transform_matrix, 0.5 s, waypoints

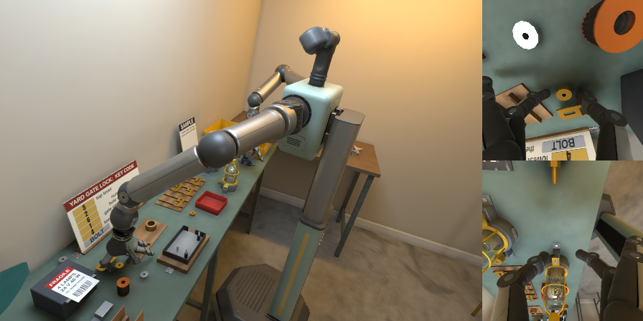R 360 -143 125, -6 17 -98, -96 -27 1, 41, tips 0 -30 145, 23 98 134, 0 29 146, -23 103 129. L 378 693 21, 17 -4 -98, 30 95 1, 40, tips 0 30 145, 23 -102 129, 0 -28 147, -23 -101 131. Base. Camera -190 1159 824, 35 -82 -46, -87 -47 16
right matrix: 0.262 -0.963 -0.056 0.360 -0.948 -0.268 0.173 -0.143 -0.181 0.007 -0.983 0.125; gripper: 0.041; thumb: 0.000 -0.030 0.145; index: 0.023 0.098 0.134; middle: 0.000 0.029 0.146; ring: -0.023 0.103 0.129
left matrix: -0.938 0.304 0.169 0.378 0.301 0.953 -0.044 0.693 -0.174 0.009 -0.985 0.021; gripper: 0.040; thumb: 0.000 0.030 0.145; index: 0.023 -0.102 0.129; middle: 0.000 -0.028 0.147; ring: -0.023 -0.101 0.131
base: 0.000 0.000 0.000

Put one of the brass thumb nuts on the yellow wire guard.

right matrix: 0.262 -0.963 -0.056 0.360 -0.948 -0.268 0.173 -0.143 -0.181 0.008 -0.983 0.125; thumb: 0.000 -0.032 0.145; index: 0.023 0.102 0.129
left matrix: -0.940 0.297 0.166 0.378 0.294 0.955 -0.043 0.693 -0.171 0.009 -0.985 0.021; gripper: 0.022; thumb: 0.000 0.019 0.144; index: 0.023 -0.101 0.130; middle: 0.000 -0.015 0.145; ring: -0.023 -0.102 0.130
